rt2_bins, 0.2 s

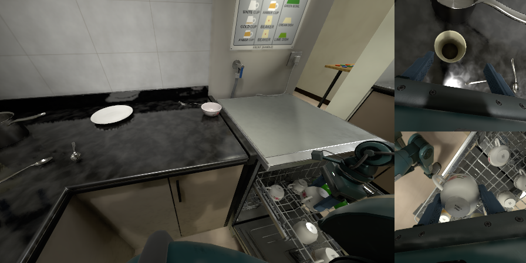R 231 -460 785, 3 24 -97, 76 -63 -13, 67. L 532 586 1013, 48 6 -87, 19 -98 3, 96. Base. Head -14 37. Camera 113 -21 1225, 78 -19 -60, -24 -97 0

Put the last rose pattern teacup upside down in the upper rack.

0 132 116 91 114 135 113 113 134 144 119 133 129 133 33 128 128 128 128 128
